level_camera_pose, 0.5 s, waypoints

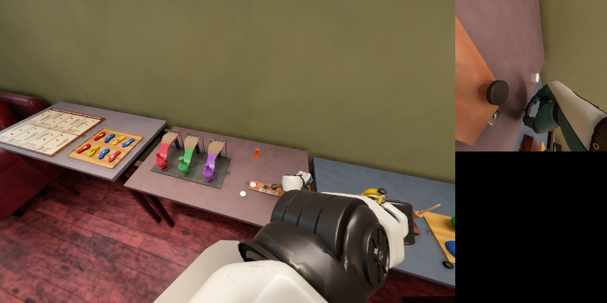R 417 737 430, 64 74 -19, 28 1 96, 8, tips 15 31 124, 15 64 126, 6 44 67, -9 40 59, -21 39 54. Base. Head -44 46. Camera 758, 0 73 69, 100 0 0
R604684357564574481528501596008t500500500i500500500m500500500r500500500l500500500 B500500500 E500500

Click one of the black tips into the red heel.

R599676358565574484524500597000t500505499i500494499m500500499r499502500l500500499
